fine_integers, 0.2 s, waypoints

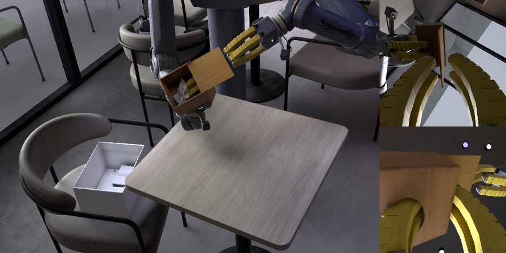R 593 51 314, 34 30 89, -63 77 -2, 2. L 568 135 380, 46 -79 -41, 62 -5 78, 19. Camera 1761 401 1096, -74 -26 -62, -25 96 -10
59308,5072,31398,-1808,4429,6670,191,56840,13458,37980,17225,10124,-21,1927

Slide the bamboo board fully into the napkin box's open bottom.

59281,5094,31469,-1827,4425,6666,0,56604,14054,38180,17765,11762,171,1800
